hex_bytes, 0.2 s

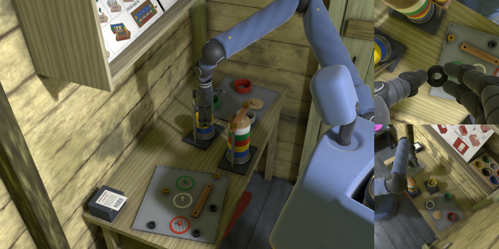R 21 1125 1341, -1 100 -1, -5 -1 -100, 22, tips 0 -25 176, 15 19 178, -15 20 178. Base. Camera 1432, -3 65 76, 100 5 0

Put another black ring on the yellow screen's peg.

7D05BE75B7F98056E6F3B800800800800800800800800800800800800
